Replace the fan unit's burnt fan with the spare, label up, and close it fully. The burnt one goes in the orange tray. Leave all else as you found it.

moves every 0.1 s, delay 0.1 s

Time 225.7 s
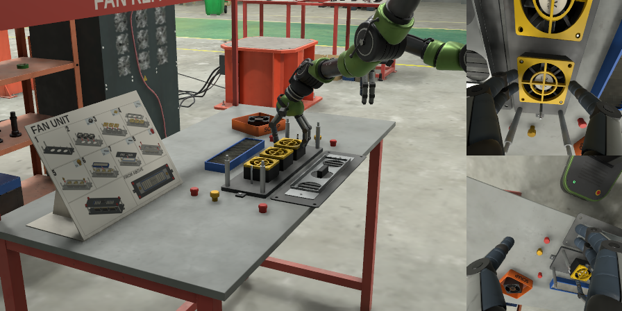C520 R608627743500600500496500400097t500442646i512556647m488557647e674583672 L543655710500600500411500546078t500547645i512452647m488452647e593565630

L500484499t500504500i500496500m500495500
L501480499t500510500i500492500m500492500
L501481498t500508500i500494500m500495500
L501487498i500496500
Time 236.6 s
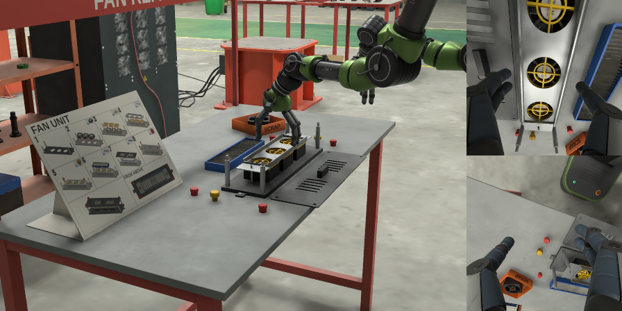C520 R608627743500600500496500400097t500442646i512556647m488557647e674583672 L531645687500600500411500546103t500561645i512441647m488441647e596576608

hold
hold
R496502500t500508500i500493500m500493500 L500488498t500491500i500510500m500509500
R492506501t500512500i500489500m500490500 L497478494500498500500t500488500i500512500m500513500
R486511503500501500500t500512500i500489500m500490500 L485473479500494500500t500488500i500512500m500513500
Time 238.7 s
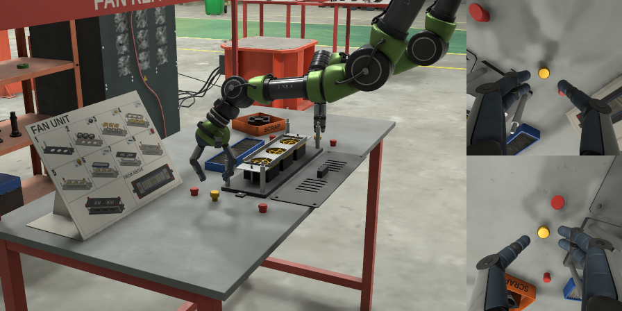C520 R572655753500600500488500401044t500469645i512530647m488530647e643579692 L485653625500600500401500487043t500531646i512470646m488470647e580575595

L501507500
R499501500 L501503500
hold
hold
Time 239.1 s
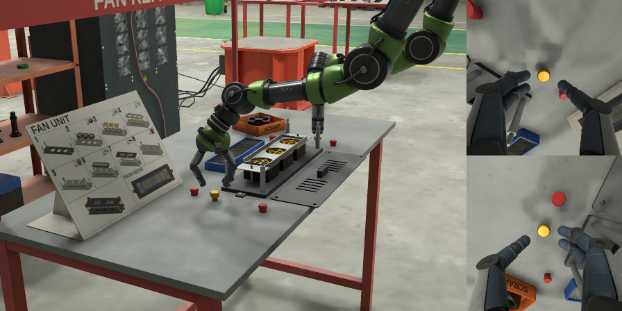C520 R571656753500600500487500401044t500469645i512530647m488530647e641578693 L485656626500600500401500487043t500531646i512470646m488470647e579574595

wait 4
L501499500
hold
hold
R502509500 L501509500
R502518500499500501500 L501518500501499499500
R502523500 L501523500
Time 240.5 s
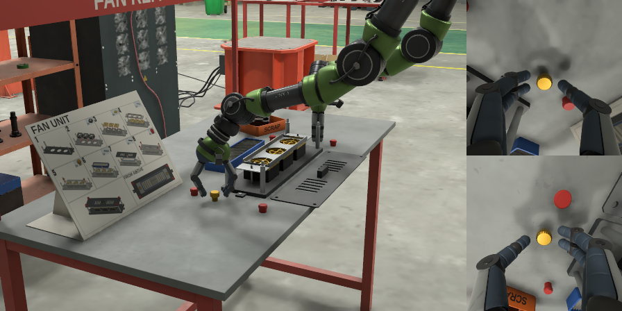C520 R571664753500600499487499401044t500469645i512530647m488530647e639577695 L486664626501600501401501486043t500531646i512470646m488470647e575572597

hold
hold
hold
Rt500508500i500491500m500491500 Lt500491500i500508500m500508500
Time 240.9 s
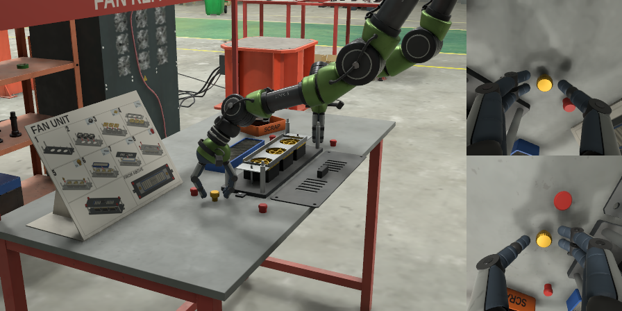C520 R571664753500600500487499401044t500469645i512530647m488530647e639577695 L486665626501600500401501486043t500531646i512470646m488470647e575572597

Rt500512500i500488500m500487500 Lt500488500i500512500m500512500
Rt500512500i500487500m500487500 Lt500488500i500512500m500512500
Rt500503499i500498499m500498499 Lt500499500i500501500m500501500
Rt500507498i500494498m500494498 Lt500492497i500505498m500506498
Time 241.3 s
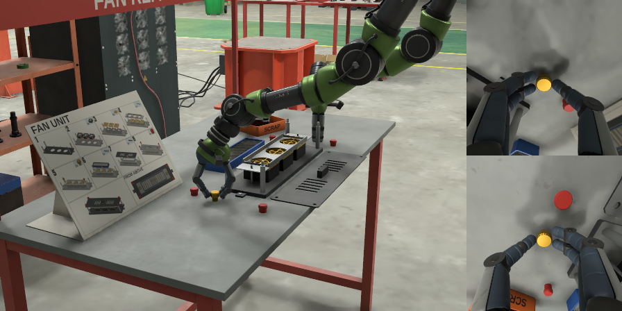C520 R571664753500600500487499401022t500480646i512518647m488518647e639577695 L486665626501600500401501486022t500520646i512481647m488481647e575572597

Rt500517493i500487495m500487495 Lt500483493i500512496m500513496
Rt500525488i500479492m500479492 Lt500474488i500520493m500521493
Rt500524489i500480492m500480492 Lt500477489i500520493m500519493
Rt500522489 Li500520492
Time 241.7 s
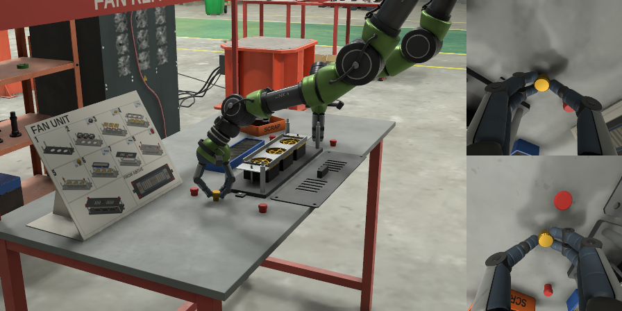C520 R571665753500600500487499401015t500484643i512516646m488516646e639577695 L486665626501600500401501486015t500515644i512482646m488484646e575572597

Rt500521490
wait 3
R501492500 L501492499
R501485500 L501483499
R501473499 L501468499
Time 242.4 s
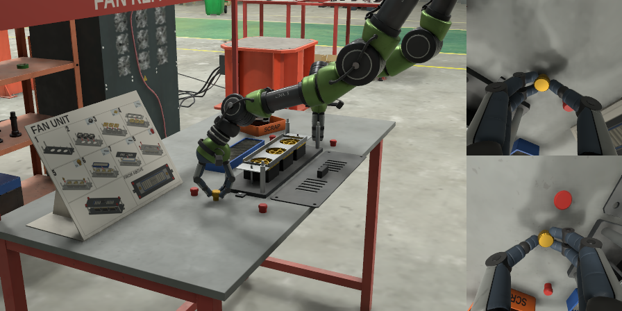C520 R571664753499600500487500401015t500484643i512516646m488516646e639577694 L486664626501600500401501487014t500515643i512482646m488484646e575572597

R501465499 L501455499
R501456499 L503444501500497500500
R500451498500499500500 L506440503500492500500
R497450493500494500500 L512448509500481500500
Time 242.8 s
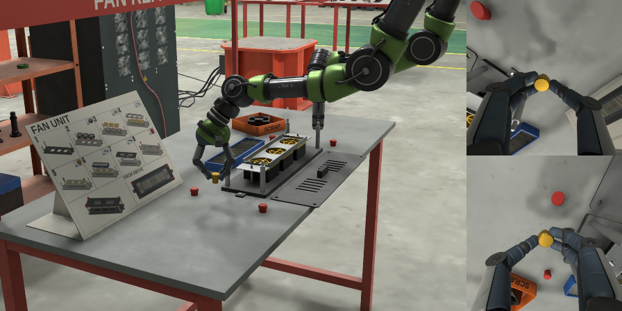C520 R571652753499600500487500401015t500484643i512516646m488516646e642578693 L486649626500600500401500485014t500515643i512482646m488484646e580575595

R491452487500487500500 L519460515500470499500
R485463478500478500500 L523475519500460499500
R480476471500472499500 L525485522499456500500
R476488466500467500500 L526493522499454500500
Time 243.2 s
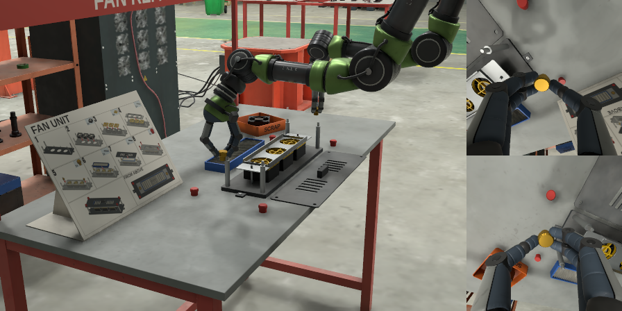C520 R568637748499600500504500400015t500484643i512516646m488516646e645580690 L492637631500600501412501453014t500515643i512482646m488484646e583575597

R474494465500465500500 L527497522499454500500
R475497464500464500500 L526499522499453499500
R475499464500464500500 L527499522499453499500
R475502464500465501500 L526500522499454499500
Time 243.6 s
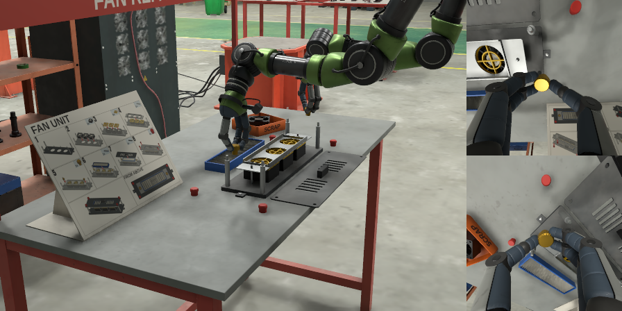C520 R559636737501600500542500409015t500484643i512516646m488516646e646580687 L500636638500600501447501415014t500515643i512482646m488484646e581573603

R476506466499467501500 L527502522499455499500t500480490i500521491m500518492
R481514473499474501500 L524510520499458500500
R488520482499482501500 L521518517500463500500
R494520491 L515521510500475499500
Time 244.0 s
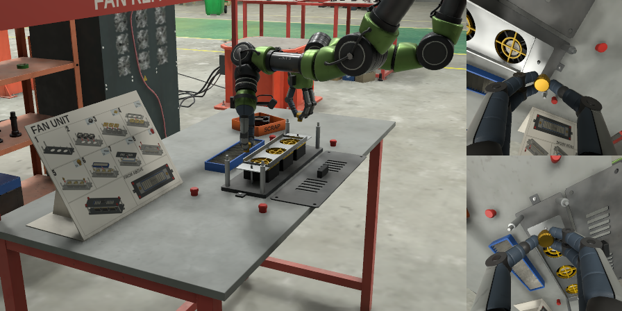C520 R552638726500600500571500430015t500484643i512516646m488516646e646580685 L508638646500600500495500400014t500515643i512483646m488484646e577569610

R498515496500496501500 L509518505500487499500
R500509498 L504512501
L502507500
R502502499 L501503499
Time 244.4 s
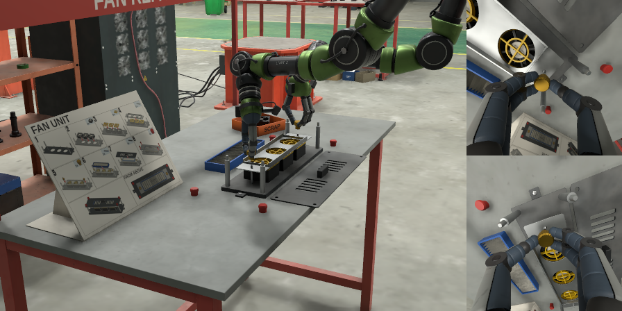C520 R550644725500600500575500434015t500484643i512516646m488516646e646580685 L511644648500600500512500401014t500515643i512483646m488484646e575566613

hold
hold
hold
R500502500 L501503499
R500505500 L501506498
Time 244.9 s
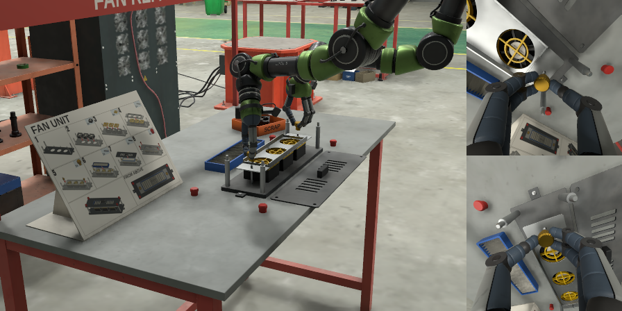C520 R551644725500600500575500434015t500484643i512516646m488516646e646580685 L511644648500600500512500401014t500515643i512483646m488484646e574566613

R500507499 L502508498
R501508499 L501508499
R501508499 L501508499
R501508499 L501507499
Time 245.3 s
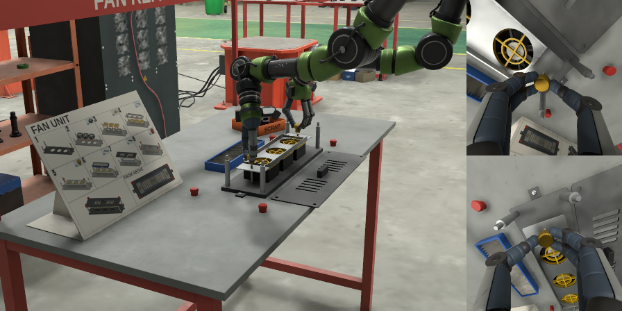C520 R550647725500600500575500434015t500484643i512516646m488516646e645580685 L511647648501600500512500401014t500515643i512483646m488484646e574566614

Rt500520491i500480491m500480491 L501505499
hold
Rt500522490i500481492m500482492 L501500500500500501500
Lt500478490i500519492m500515494
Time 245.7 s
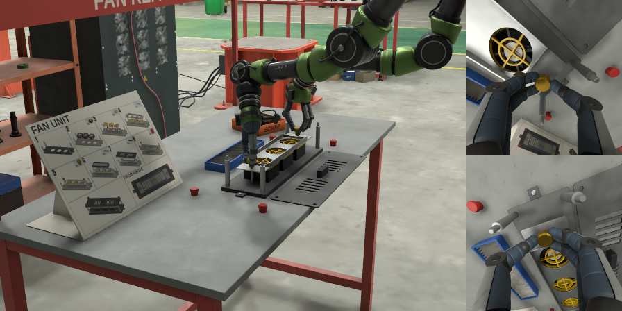C520 R550649725500600500575500434015t500483644i512515645m488514645e645580685 L511649648501600500512500401014t500516644i512484645m488486645e573565614

hold
hold
R501500500500514500500 L501499500500514500500
R501500500500529500500 L502499500500529500500
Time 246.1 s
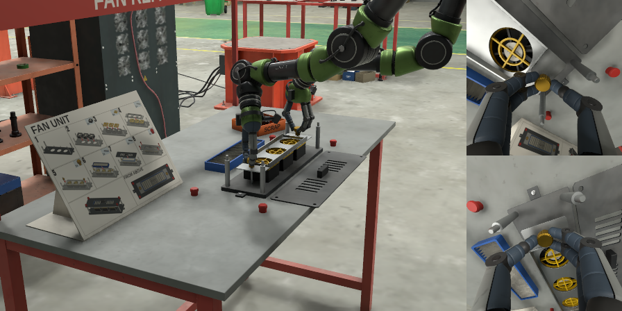C520 R550649725500600500575500434015t500483644i512515645m488514645e645580685 L511649648500600500512500401014t500516644i512484645m488486645e573565614

R501500500500547499500 L502499500500547500500
R502500500501559499500 L502499500500559500500
R502500500501566500500 L502499500500566501500
R502500500501569500500 L502499500499570501500
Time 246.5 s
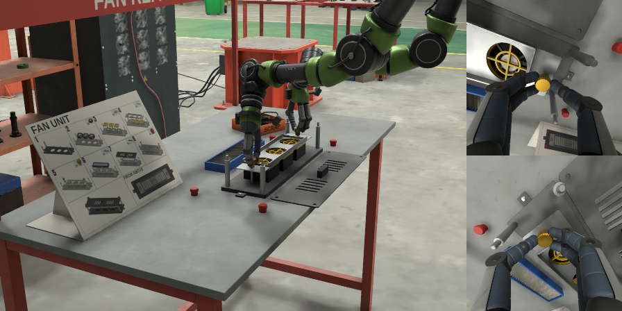C520 R550649725500600499540499409014t500483644i512515645m488514645e640579686 L511649648500600501469501405014t500516644i512484645m488486645e580570610

R502499499501570500500 L502499500499571501500
R502499499501571499500 L502499500499571501500
R502499499501571499500 L502499500500571501500
R502499499500569499500 L502499499501569502500
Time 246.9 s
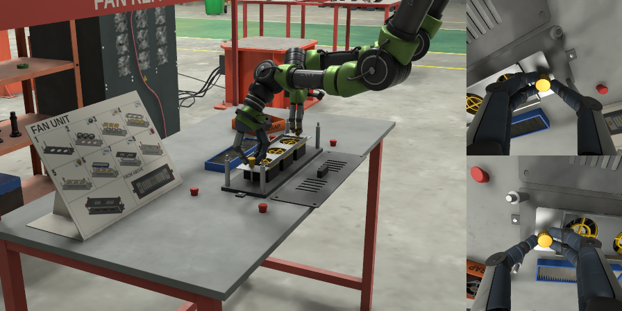C520 R551649725499600499463499407014t500483644i512515645m488514645e627573688 L511649648501600500410501455014t500516644i512484645m488486645e591577601

R502499499500561499500 L502499499501562502500
R502499499500551499500 L502499499501551502500
R502499499500533499500 L501498499501533502500
hold
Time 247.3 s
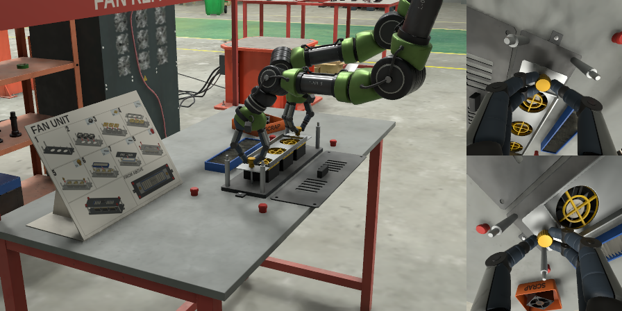C520 R551649725499600500411499454014t500483644i512515645m488514645e615566693 L511649649501600500403501526014t500516644i512484645m488486645e597580594

hold
hold
hold
hold
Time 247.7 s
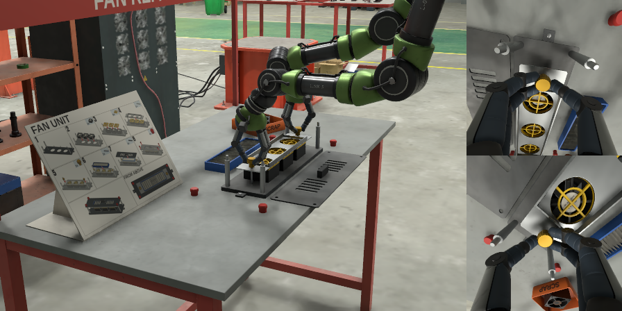C520 R551649725500600500405500468014t500483644i512515645m488514645e613564695 L511649649500600501408500539014t500516644i512484645m488486645e598580593

R501498499500514500500 L501498498500495500500t500488496i500510497m500508498
R501498499500528500500 L501498498500488500500t500501500i500501500m500501500
R501498499500537500500 L501498498499473500500t500501500i500499500m500499500
R501498499500539500500 L501498498499459500500t500502500i500497500m500497500
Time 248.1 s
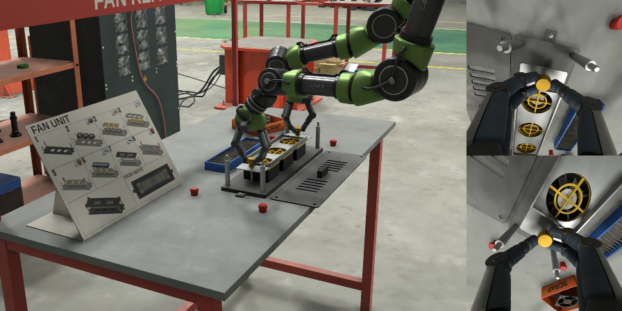C520 R551649725500600500401500485014t500483644i512515645m488514645e611562696 L511649649500600501405500532017t500518645i512483646m488485646e598580593

R501498499500539500500 L501499498499446500500t500502500i500496500m500496500
R501498499499539500500 L501499498500439500500t500504500i500494500m500494500
R501498499499538500500 L500499499500435501500t500505500i500495501m500494501
R500498498499538500500 L500499499500433501500t500505500m500495501
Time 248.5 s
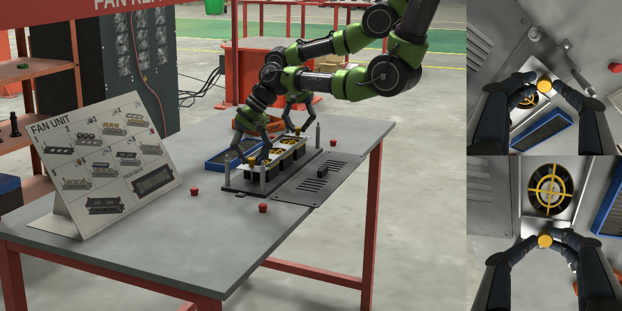C520 R551649725500600500405499530014t500483644i512515645m488514645e609559700 L511649648501600501404501473026t500522645i512479646m488480646e595579597

R500498498500538500500 L500499500499433500500i500498501
R500498498500538500500 L500498499499433500500t500501500m500498500
R500498499500538500500 L501498499499434499500i500499500
R500498499499539500500 L501498498499434499500m500499500
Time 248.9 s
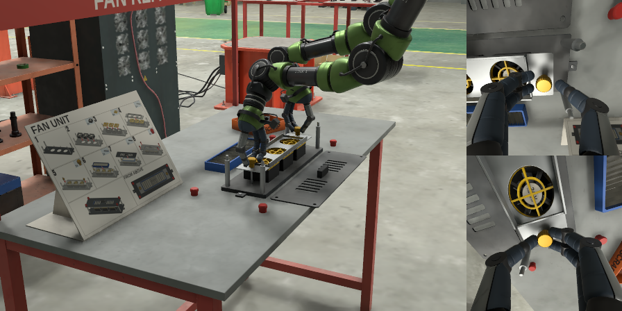C520 R551649725500600501426500568014t500483644i512515645m488514645e611560703 L511649648500600501449501414033t500526645i512476647m488476646e586574606

R500498499499539500500 L502499498500434499500
R500498499500539500500 L502499499500434499500
R500498499500538500500 L502498499500434499500
R500498499500538501500 L501498499500434499500
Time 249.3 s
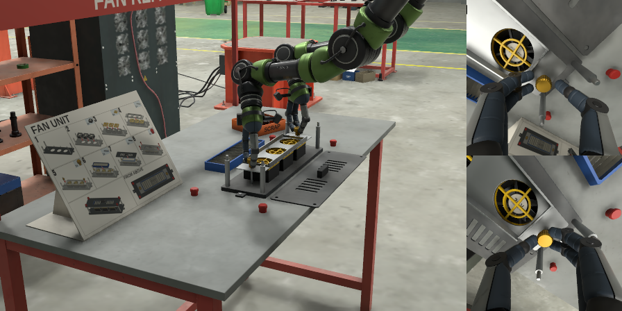C520 R551649725501600500463500593015t500483644i512515645m488514645e616564703 L511649648499600501522501403033t500526645i512476646m488476646e574566614

R500498499500538501500 L501498499500434499500
R500498499500538501500 L502499499500434499500
R500498499500538501500 L502498499500434499500
R500498499500539501500 L502498499501433499500
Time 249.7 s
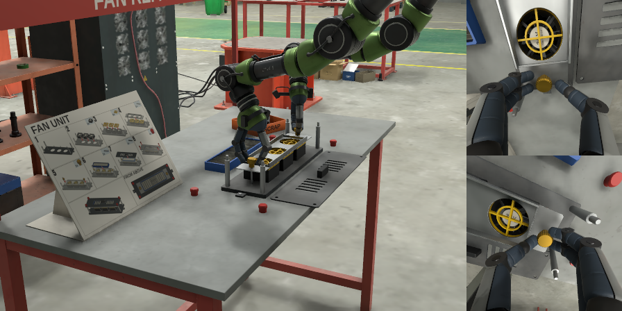C520 R551649724500600500506500600015t500483644i512515645m488514645e624569702 L511649648499600500583501445033t500526645i512476646m488476646e565560614

R500498499500539500500 L501499499501433499500
R500498500500538500500 L501499499501434499500
R500498500500538500500 L501499499501434499500
R500498500500538501500 L501499499501434500500
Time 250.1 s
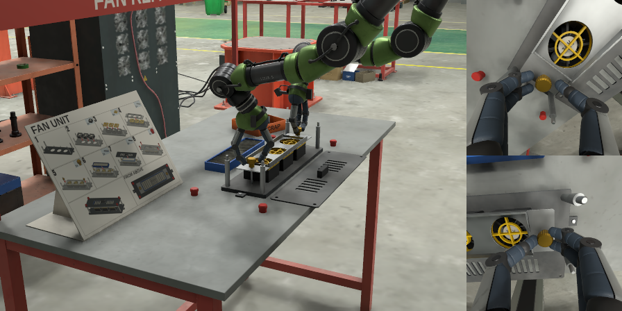C520 R551649724501600500548500588015t500483644i512515645m488514645e632574698 L511649649499600499598501517033t500526645i512476646m488476646e566563608

R500498500500538501500 L501499499501434500500
R500498500500538501500 L501499500501434500500
R500498500500538501500 L501499500501433500500
R500498500501539501500 L501499500501433501500
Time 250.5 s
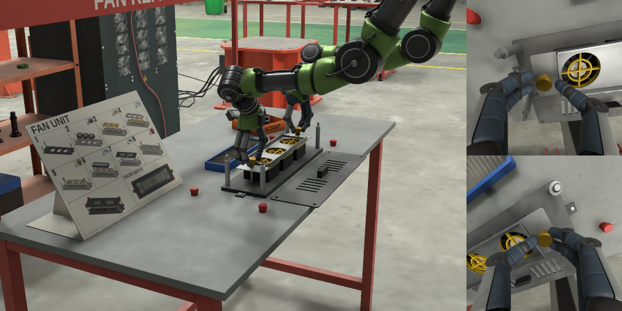C520 R550649724501600500581500559015t500483644i512515645m488514645e638577694 L511649648500600499560501580033t500526645i512476646m488476646e575571599

R500498500501539501500 L501499500501433501500
R500498500500538501500 L501499500501434501500
R500498500500538500500 L500499500501434501500
R500499501500537500500 L500500500500436501500
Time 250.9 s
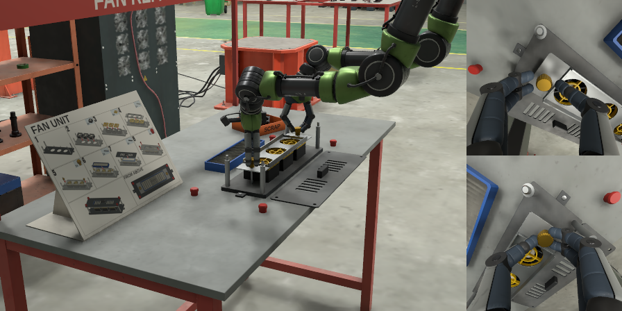C520 R550649725500600500598500518015t500483644i512515645m488514645e644579690 L511649648501600499487501599033t500526645i512476646m488476646e588578594

R500498501500534501500 L500499500500443502500
R500498500501528501500 L499499500500453502500
R500498500501518501500 L500498501501469502500
hold
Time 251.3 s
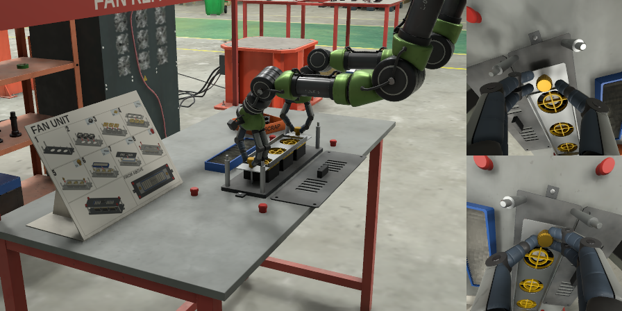C520 R550649725500600500598500481014t500483644i512515645m488514645e646580687 L511649648501600500431501572033t500526645i512476646m488476646e596580592

hold
hold
L500500499
hold
R501498500500497500500t500512496i500490497m500491497 L500500499500502500500t500493500i500508500m500508500
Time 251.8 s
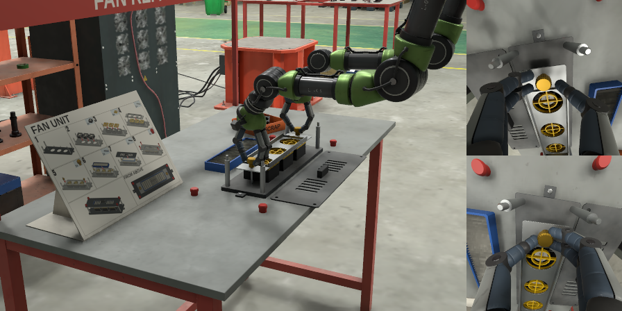C520 R550649725500600500597500476014t500483644i512515645m488515645e646580687 L511649649500600501425500566033t500526645i512476646m488476646e597580592

R501498500500492500500t500499500i500499500m500499500 L501499500500506500500t500498500i500502500m500502500
R501498500500481500500t500499500i500501500m500501500 L501499500500516500500t500490497i500508498m500508498
R501499500500465500500t500498500i500502500m500502500 L501499500499529500500t500496500i500505500m500505500
R501500499500451500500t500497499i500503499m500503499 L501499499499543500500t500497501
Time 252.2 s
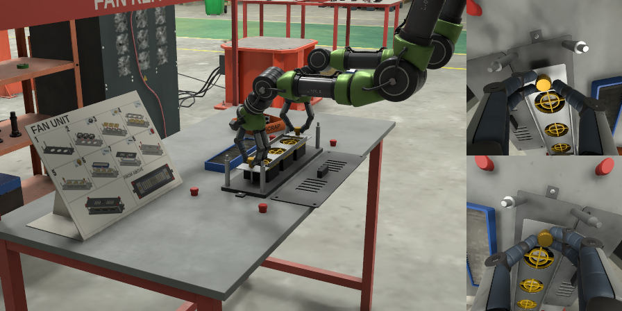C520 R550649725500600500599500488019t500481645i512517646m488517646e646580687 L511649649500600500432500573021t500520644i512481646m488481646e597580592

R501500499499441500500t500495500i500505500m500506500 L502500500500555500500t500504501m500499501
R501500499499435500500t500494500i500506500m500507500 L502500500501562500500t500495498i500503499m500503499
R501499499499433500500t500496501m500506501 L501499500501566500500t500484494i500510496m500510496
R501499498499432500500i500503501m500503501 L500498500501567500500t500475488i500518492m500518492
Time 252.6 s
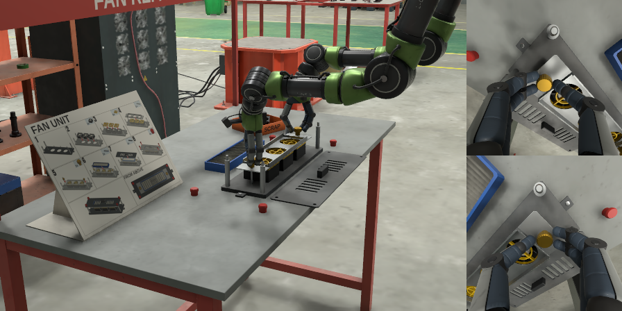C520 R550649725501600501586499551029t500476644i512522646m488523646e641578691 L511649648500600499487501599019t500520645i512484646m488484646e591579593

R501499498498433500500t500499501 L501498500501568500500t500479491i500516493m500515494
R502498497498433500500 L501498499501568500500t500480490i500517492m500515493
R502498497498433500500 L501497499501568500500t500479490i500518492m500516493
R503498497499433499500 L501497499500567499500
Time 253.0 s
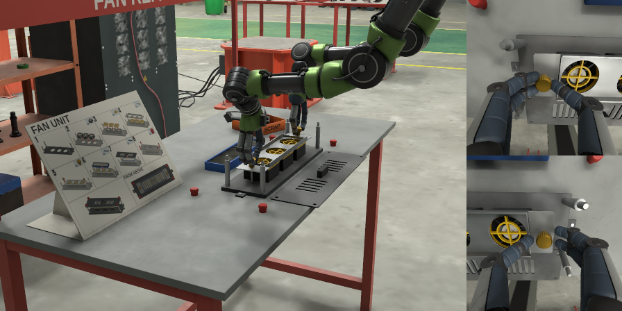C520 R550649725500600501527499596033t500475645i512525647m488525647e630573699 L512649649499600500560501580015t500517644i512485646m488486645e579574597

R502499498499433499500 L501497499500567499500
R503499498499433499500 L501497499500567499500
R503498499499433499500 L501497499500568500500
R503498498499434498500 L501497499499568500500
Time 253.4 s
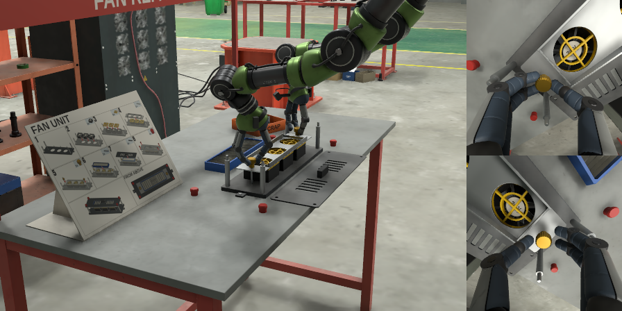C520 R550649725499600501453499588033t500474645i512525647m488525647e618565703 L511649648500600501599500516015t500517644i512485646m488486645e568565605

R503498499500434498500 L501497499499568500500
R503498499500434499500 L501497499499568500500
R503498499500434499500 L501497499499568501500
R504498499500434499500 L501498499499568501500
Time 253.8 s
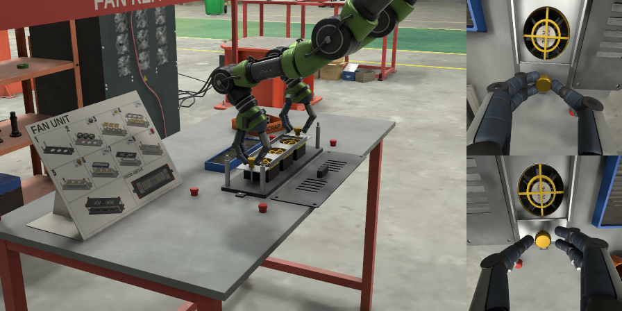C520 R550649725499600500405499531033t500474645i512525647m488525647e609559701 L511649648501600502582500442015t500517644i512485646m488486645e564559613

R503498499501434499500 L501498500499568502500
R503498499501434500500 L501498500499568502500
R502499499501434500500 L501498500499569502500
R502499500501433500500 L501498499499569502500
